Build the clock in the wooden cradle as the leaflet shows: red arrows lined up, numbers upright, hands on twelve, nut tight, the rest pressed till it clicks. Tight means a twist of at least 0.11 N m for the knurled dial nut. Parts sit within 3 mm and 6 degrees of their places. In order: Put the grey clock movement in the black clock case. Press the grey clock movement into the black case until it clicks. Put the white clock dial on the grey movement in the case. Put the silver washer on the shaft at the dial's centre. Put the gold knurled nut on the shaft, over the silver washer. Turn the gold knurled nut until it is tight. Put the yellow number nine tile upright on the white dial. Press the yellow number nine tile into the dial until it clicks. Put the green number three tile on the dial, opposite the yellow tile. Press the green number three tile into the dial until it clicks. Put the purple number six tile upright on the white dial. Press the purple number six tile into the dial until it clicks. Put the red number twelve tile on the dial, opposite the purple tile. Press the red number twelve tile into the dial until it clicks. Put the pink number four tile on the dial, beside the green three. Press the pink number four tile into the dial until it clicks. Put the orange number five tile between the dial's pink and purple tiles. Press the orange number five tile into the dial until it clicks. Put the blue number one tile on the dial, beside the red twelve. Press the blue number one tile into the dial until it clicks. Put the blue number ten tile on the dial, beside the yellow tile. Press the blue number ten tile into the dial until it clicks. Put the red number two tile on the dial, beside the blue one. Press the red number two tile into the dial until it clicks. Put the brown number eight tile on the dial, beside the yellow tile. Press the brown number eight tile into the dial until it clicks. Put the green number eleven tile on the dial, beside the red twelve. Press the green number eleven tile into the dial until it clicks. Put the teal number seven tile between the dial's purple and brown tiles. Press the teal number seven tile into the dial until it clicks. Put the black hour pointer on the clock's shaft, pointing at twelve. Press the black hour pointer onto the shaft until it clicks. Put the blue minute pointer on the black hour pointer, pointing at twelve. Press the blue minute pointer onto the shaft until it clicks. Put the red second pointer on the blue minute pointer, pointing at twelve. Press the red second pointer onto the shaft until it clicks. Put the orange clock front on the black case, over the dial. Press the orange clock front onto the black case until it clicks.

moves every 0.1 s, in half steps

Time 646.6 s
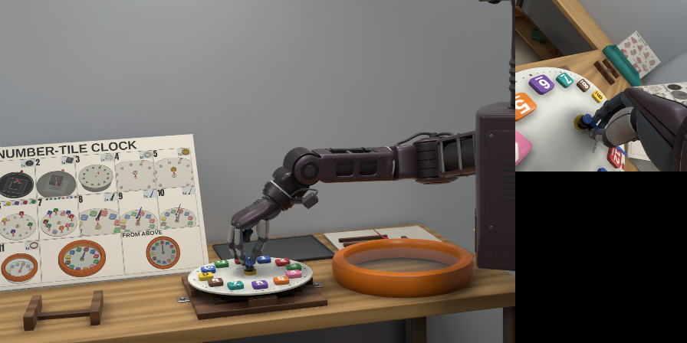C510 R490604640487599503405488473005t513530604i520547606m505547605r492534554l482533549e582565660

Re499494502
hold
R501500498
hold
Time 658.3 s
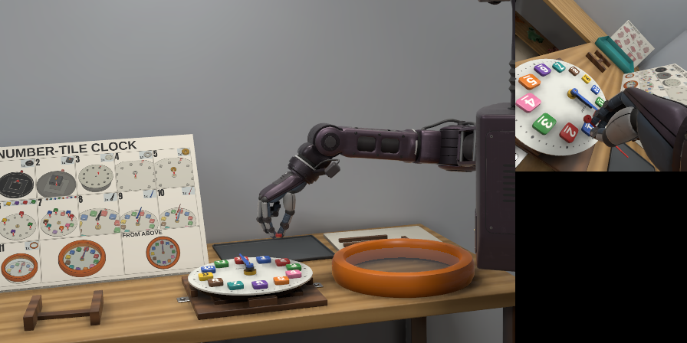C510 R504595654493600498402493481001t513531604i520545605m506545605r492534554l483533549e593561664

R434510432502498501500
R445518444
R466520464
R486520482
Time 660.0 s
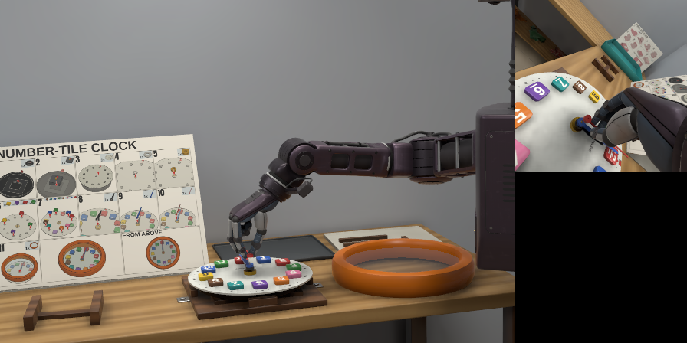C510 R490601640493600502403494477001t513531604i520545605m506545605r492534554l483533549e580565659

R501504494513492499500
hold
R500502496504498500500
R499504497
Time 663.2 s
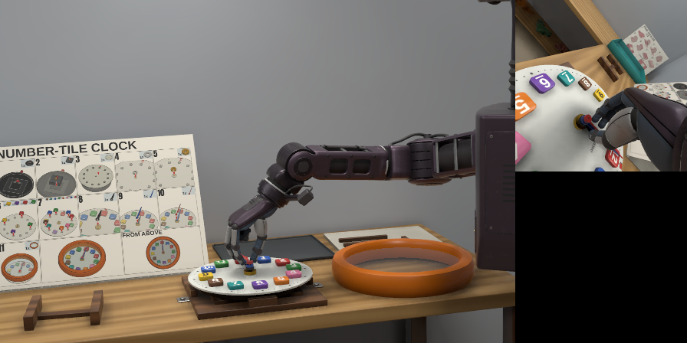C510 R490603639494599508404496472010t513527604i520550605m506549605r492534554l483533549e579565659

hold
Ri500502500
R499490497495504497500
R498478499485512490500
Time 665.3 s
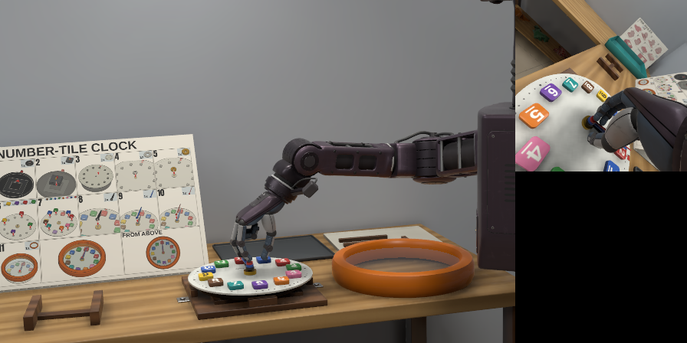C510 R494602637498600499402498479018t513523604i520553604m506555605r492534555l482533550e581565660

Ri500503502
Ri500504502
Ri500504503
R504516500i501505503
R504502500
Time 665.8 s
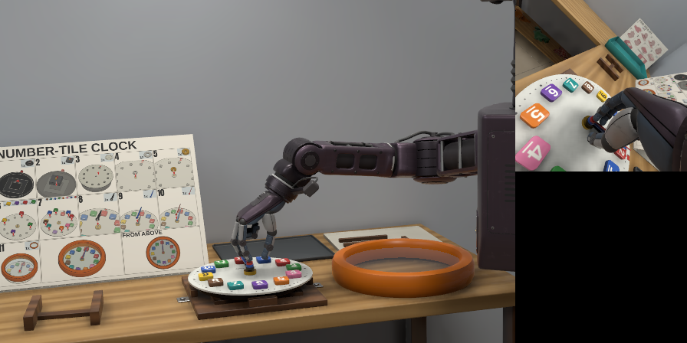C510 R494601637498600499402498479018t513523604i519553605m506555605r492534555l482533550e581565660

R503488499i501505502
R498474499i501504501
R499470497i500500499
Ri500498498
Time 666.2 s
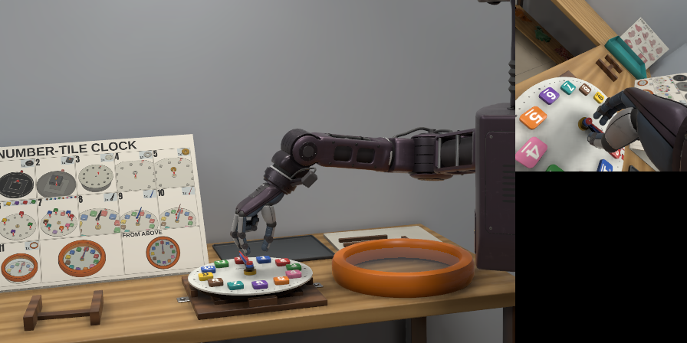C510 R494597637500600500402500479020t513523604i520557606m506555605r492534555l482533550e581563660

Ri500497498
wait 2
R499498497 B500500498
B501501491
B502502481
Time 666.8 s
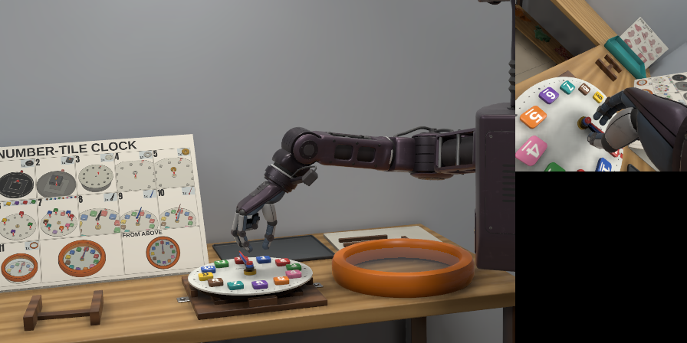C510 R495597638500600500402500479019t513523604i520555605m506555605r492534555l482533550e581563660

B503504470
B503505461
B504506451
B504506443
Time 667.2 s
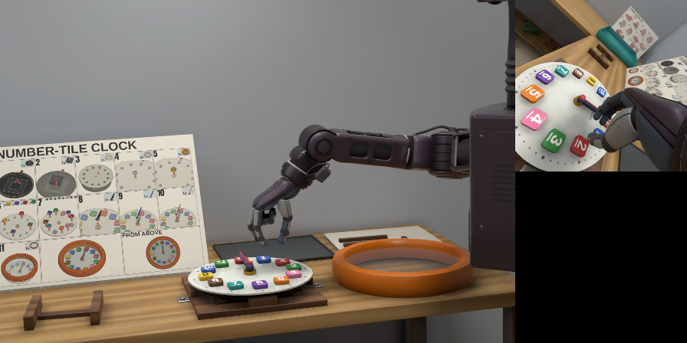C510 R504597648500600500400500490019t513523604i520555605m506555605r492534555l482533550e592563661

B505507436
B506507430
B507508425
B507509420
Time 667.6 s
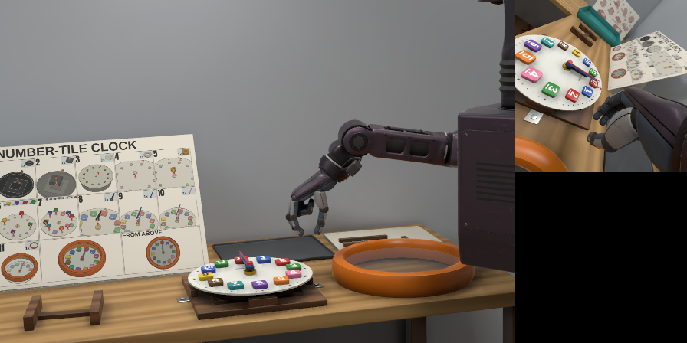C510 R520597663500600500400500508019t513523604i520555605m506555605r492534555l482533550e612563660

B507509419
B507509417
B507509417
B506509419
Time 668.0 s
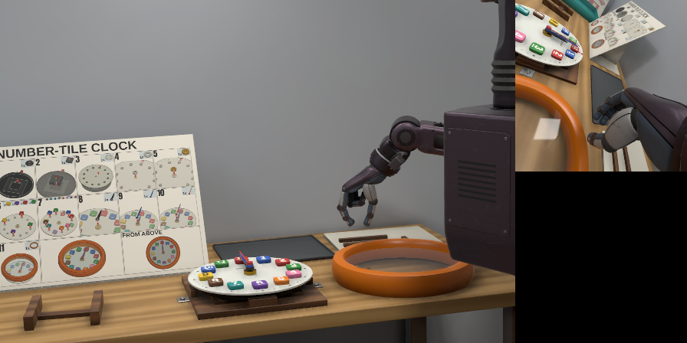C510 R547597678500600500405500531019t513523604i520555605m506555605r492534555l482533550e635563653

B506509421
B506508425
B506507432
B506507438
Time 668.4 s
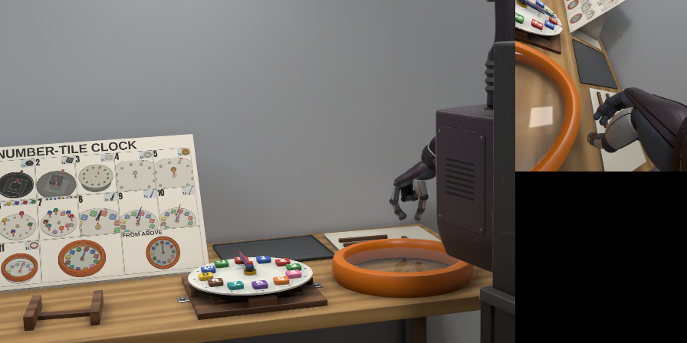C510 R577597686500600500416500554019t513523604i520555605m506555605r492534555l482533550e654563641

B505506444
B504505453
B503504463
B502503473
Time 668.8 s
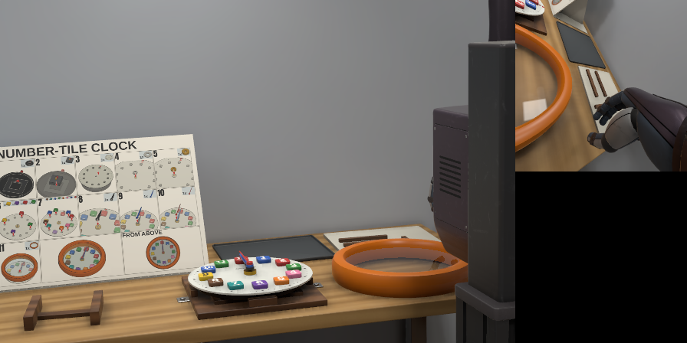C510 R595597687500600500424500565019t513523604i520555605m506555605r492534555l482533550e665563632

B501502483
B500501492
hold
hold
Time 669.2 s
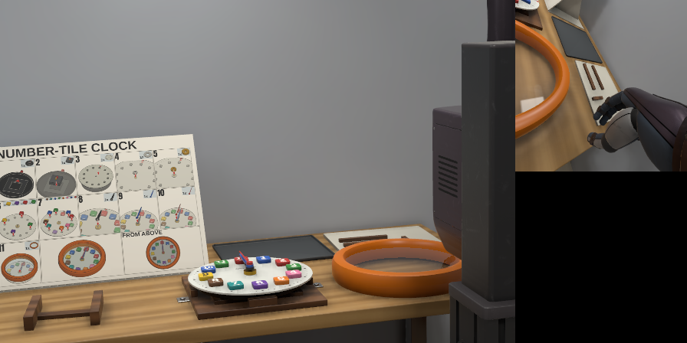C510 R599597687500600500426500568019t513523604i520555605m506555605r492534555l482533550e667563630

hold
R499498490504492505500t500494500i500507500m500506500
R502494478508482510500t500487500i500513500m500513500
R507492459514468518500
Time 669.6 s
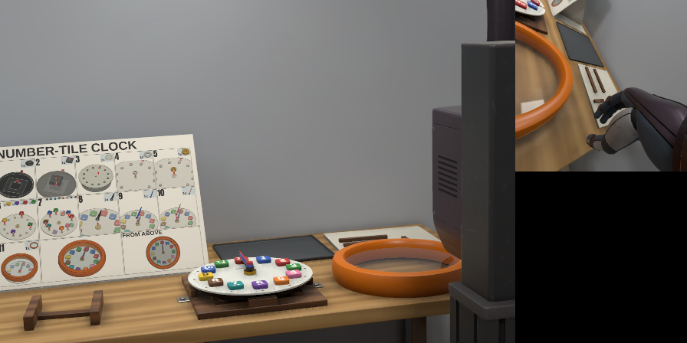C510 R599596685496600502422496563030t513518605i520561605m506561605r492534555l482533550e670563628

R506492445518456528500
R508494434518446535500
R509500433516442538500
R510510435513440543500
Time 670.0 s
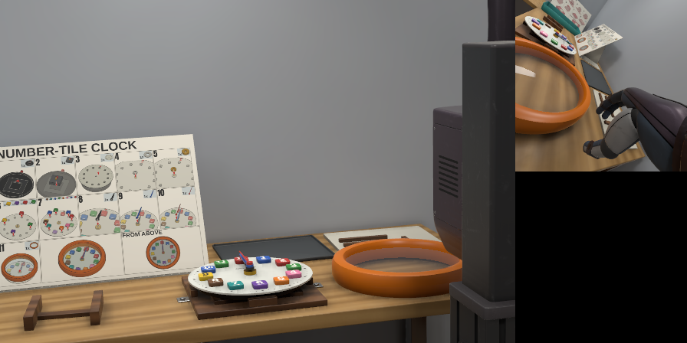C510 R600595675476597509410474536045t513511604i520568605m506568605r492534555l482533550e680567617

R508518442509440546500
R508526450503442544500
R504532455501446540500
R502528466499460532500
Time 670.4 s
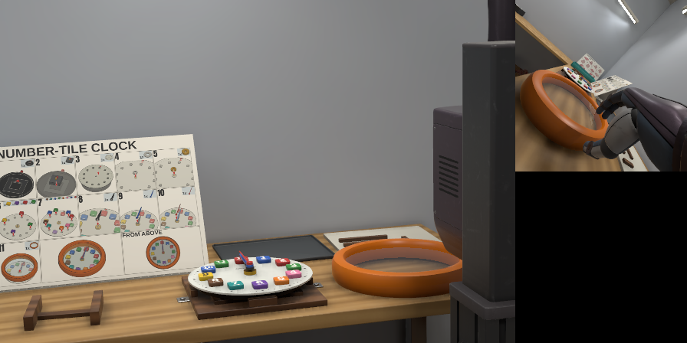C510 R601600662444583495418444493045t513510604i520568605m506568605r492534555l482533550e679577613

R500520477498474522500
R500510488496486510500
R498502496499494502500
hold
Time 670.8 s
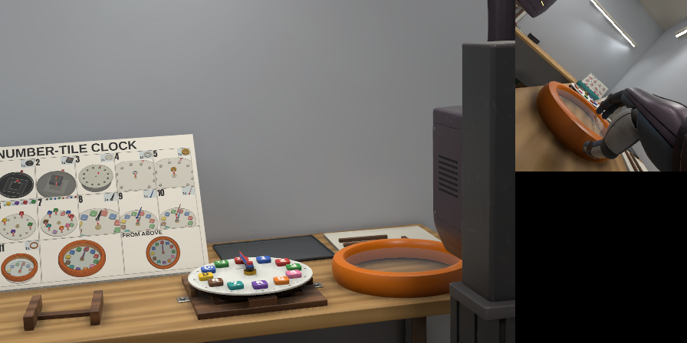C510 R601603659437576487425435484045t513510604i520568605m506568605r492534555l482533550e676581613

hold
hold
R492510497
R484520495
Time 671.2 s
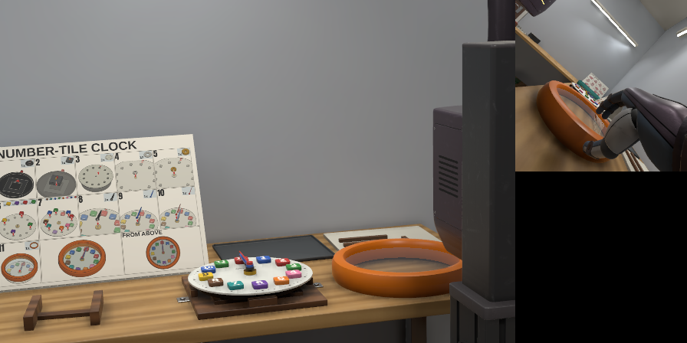C510 R600604659437577487425436484045t513510604i520568605m506568605r492534555l482533550e676582613

R478528493
R476532492
R476530492
R480524494498502499500
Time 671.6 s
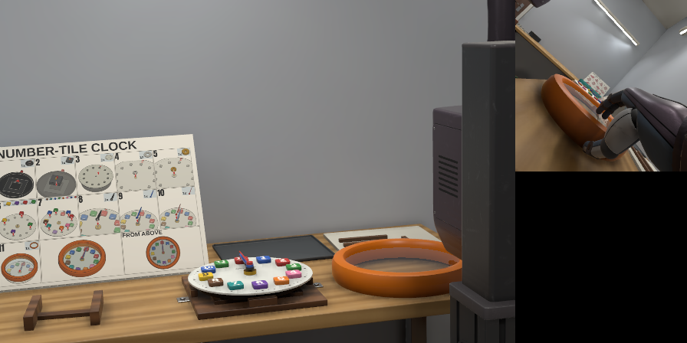C510 R596609658437577487425436484045t513510604i520568605m506568605r492534555l482533550e673585613

R486514496
hold
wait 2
Rt500506500i500495500m500495500
hold
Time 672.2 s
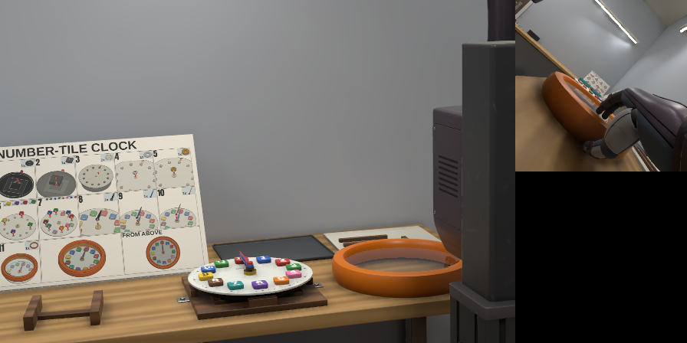C510 R595611658437577487425436485043t513511604i520567605m506567605r492534555l482533550e672586613

Ri500495500m500495500
Rt500504500i500496500m500495500
Rt500504500i500496500m500495500
Rt500501500i500496500m500495500
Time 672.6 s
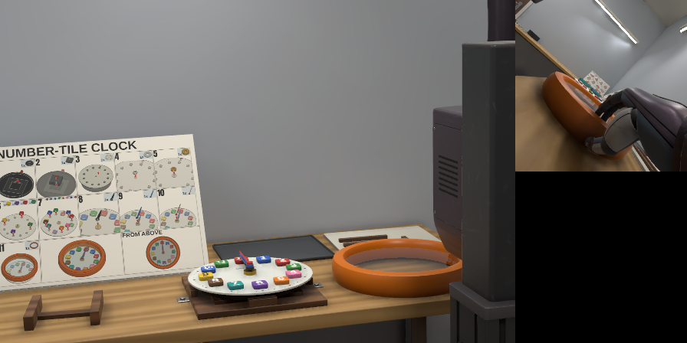C510 R595611658437577487425436485033t513516605i520561605m506561605r492534555l482533550e672586613

Ri499500500m500499500
Rt500512497i499496499m499495498r500500499l500500499
Rt502524494i499490498m499490496r500500498l500500498
Rt503530490i499486497m499486495r500500497
R498496499t503527491l500500498
R498490499t502528490i498484496m499484494r500500498l500500498
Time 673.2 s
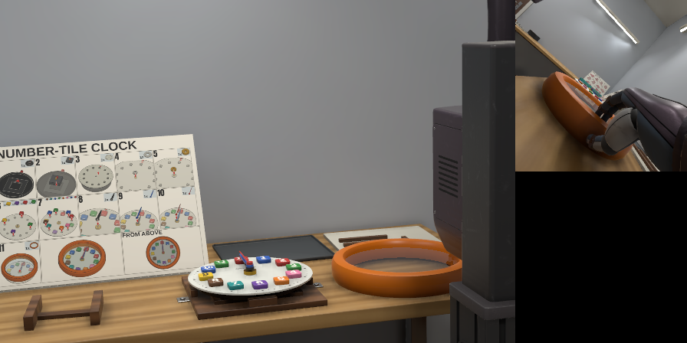C510 R595611658437577487425436485027t513520604i520559605m505559605r492534552l482533548e672586613

R498478499r500500498e507486504
R498466499r500500498l501501498
R495452497m500485494r500500498
R490440496
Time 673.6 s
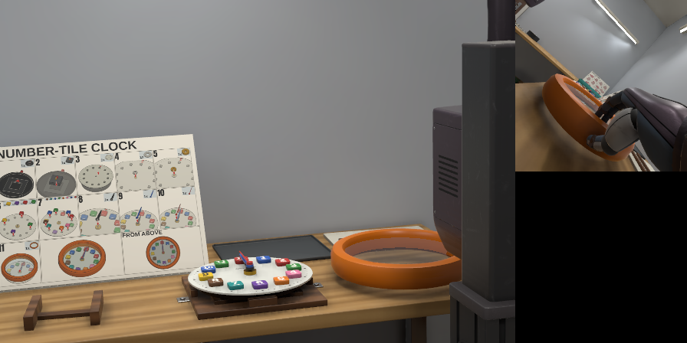C510 R595605657438577487424436485027t512519604i519559605m505559605r492534550l483534545e674583614

R477434495r500501498l500500498
R463436491
R446446488501498503500
R432458484e480494525
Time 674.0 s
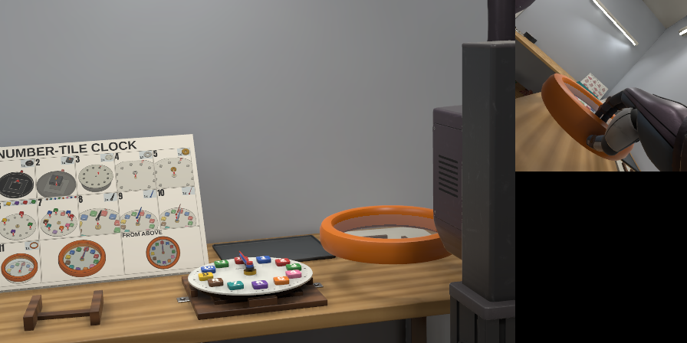C510 R590594656438577487424436485026t512519604i519558605m505559605r492534548l482534544e673580617

R420472481i499486495r499501499l500501499e474498526
R414484479
R412492478
R412498478
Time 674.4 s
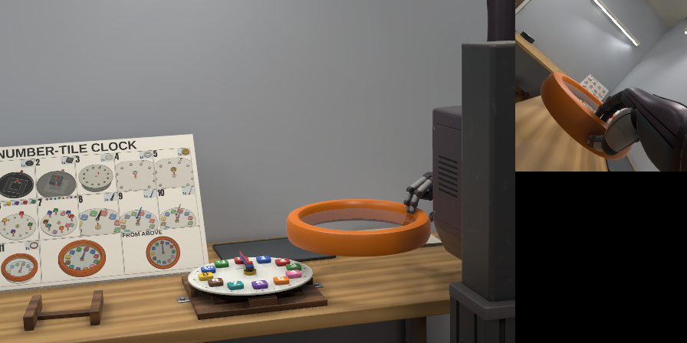C510 R573589653438577487425436484026t512519604i520558605m505559605r492535547l482535543e666580624

R412498478
R412498478
R412498478e446502530
R412498478
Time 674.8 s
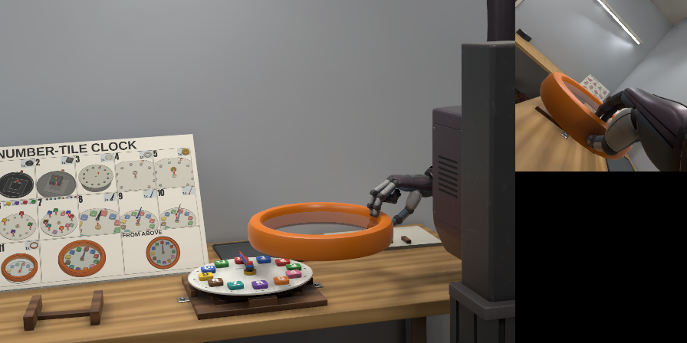C510 R553589648438577486425436484026t512519604i520558605m505559605r491535547l482535543e654582630

R412498478
R412500478
R416502480
R422504482
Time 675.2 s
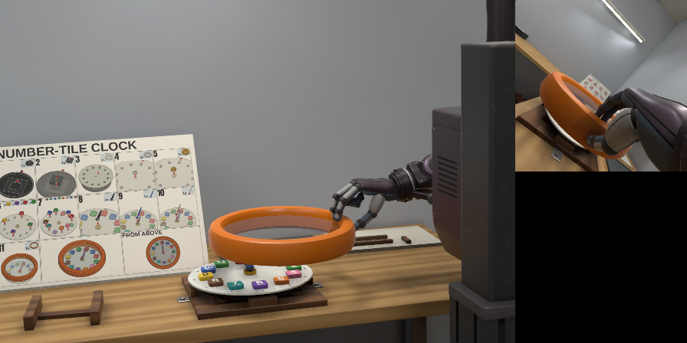C510 R537589645438577486425436484026t512519604i520558605m505559605r491535547l482535543e641582635

R432508484e446498511
R446510485
R460510489
R474506493t505529489r500501499
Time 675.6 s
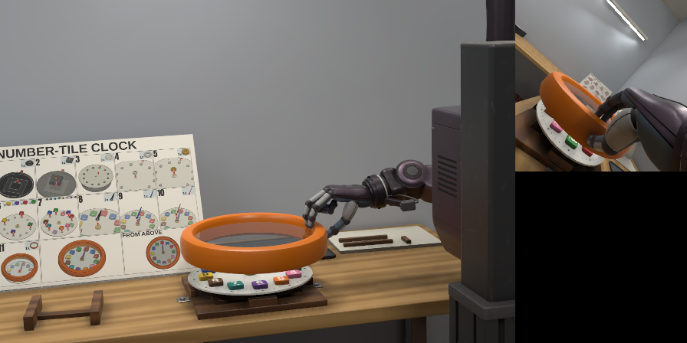C510 R523592641437577486425436484026t512519604i520558605m505559605r491535547l482535543e631582637

R486504496
hold
hold
hold
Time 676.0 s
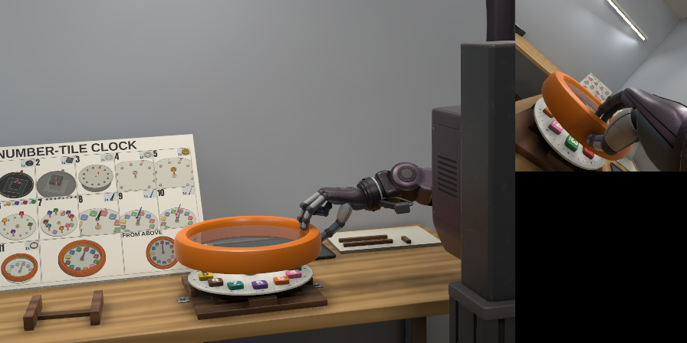C510 R522592641437577487425436484026t513520604i520559605m505559605r492536547l482535543e629582637

hold
R501504498
R502512497502500501500
R504524498t502528490
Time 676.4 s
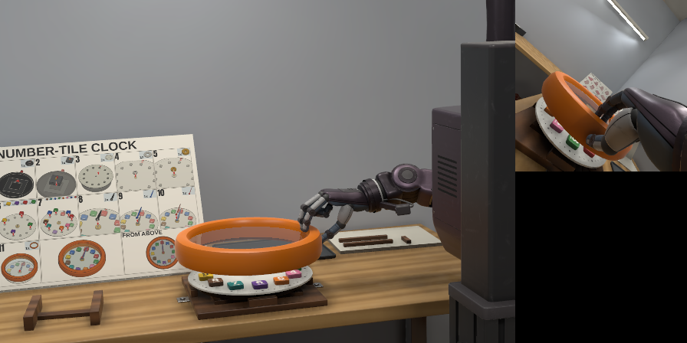C510 R522594641437577487425436484026t513520604i520559605m505559605r492536547l482535543e629583636

R504530498
R503532499502500501500
R501530498
R501522498
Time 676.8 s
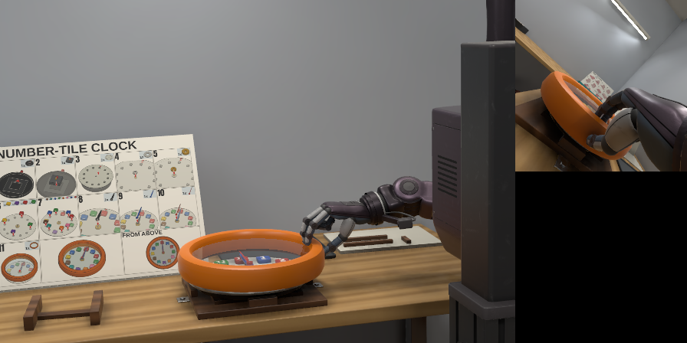C510 R523600641438577488425436483026t513520604i520558605m505559605r492536547l482535543e630588634

R499512497
R498506499
hold
R497502498
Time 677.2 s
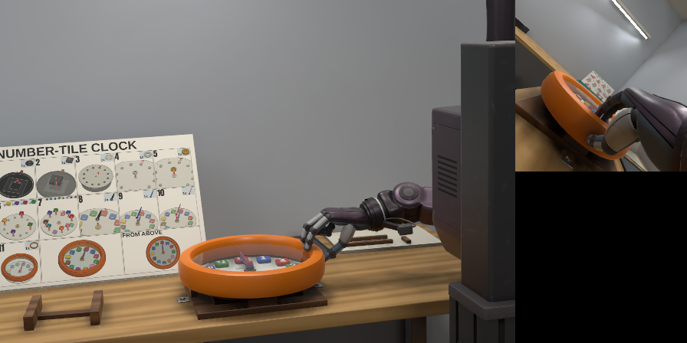C510 R523602641437577488425436483026t513520604i520558605m505559605r492536547l482535543e629589633

hold
hold
hold
R499500497500500500500t501515496i499493498m500492497
Rt501500500i500499500m500499500
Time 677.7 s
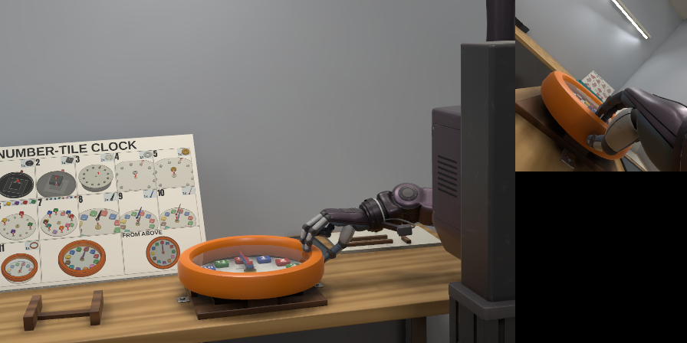C510 R522603641438577488425436483027t513519604i520559605m505559605r492536547l482535543e629589633

Rt500498500i500502500m500502500
Rt500497500i500504500m500504500
Rt500493500i500508500m500508500r500500501l500499501
Rt500494500i500508500r500498505l501498502
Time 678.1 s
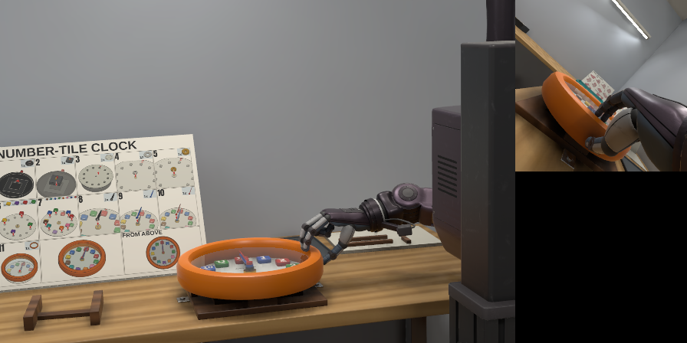C510 R522603641438577488425436483033t513516604i520562605m505562605r492536547l482535543e629589633

Rt500497500i500503500m500503500r500499504l500498504
Ri500499500r500498504
R503492499t500501500r500499504
R511480502m500499500r500499504l500501503
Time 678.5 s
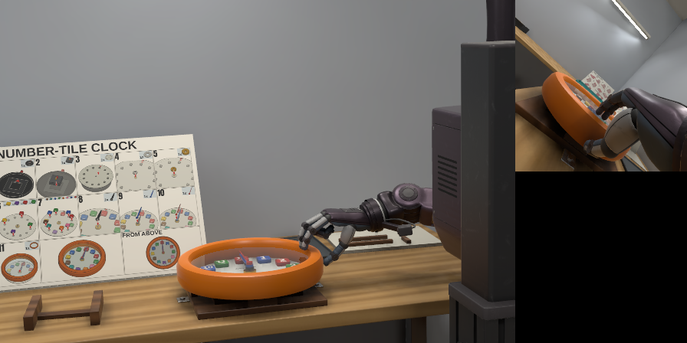C510 R522603641437577488425436483042t513512604i520566605m505567606r492534552l482533546e630589633

R515460502501500494500r500501503
R514440500502500485500r500500501l500500502e517430537
R493436496504500474500r500500501
R460452489506500464500
